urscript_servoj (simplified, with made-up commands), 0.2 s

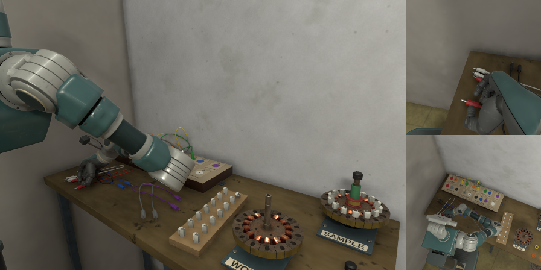R joints 38 29 -75 111 71 -55 6, 278 125 14, -49 16 -86, 32 95 0, 11, tips 17 28 106, 17 65 107, 6 44 74, -10 40 66, -22 39 60. Torso joints 759. Base. Camera -244 -690 439, 84 47 -28, 48 -88 -3
servoj([0.6647, 0.5048, -1.3092, 1.9441, 1.2468, -0.9520, 0.1012])
rq_move(225)
set_thumb([0.017, 0.028, 0.106])
set_index([0.017, 0.065, 0.107])
set_middle([0.006, 0.044, 0.074])
set_ring([-0.010, 0.040, 0.066])
set_little([-0.022, 0.039, 0.060])
set_torso([0.759])
set_base([0.000, 0.000, 0.0000])

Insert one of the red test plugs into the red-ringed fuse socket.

servoj([0.6583, 0.5011, -1.3128, 1.9313, 1.2457, -0.9453, 0.0901])
rq_move(223)
set_thumb([0.017, 0.028, 0.107])
set_index([0.017, 0.066, 0.107])
set_middle([0.006, 0.044, 0.075])
set_little([-0.021, 0.039, 0.060])
set_base([0.000, 0.000, -0.0001])
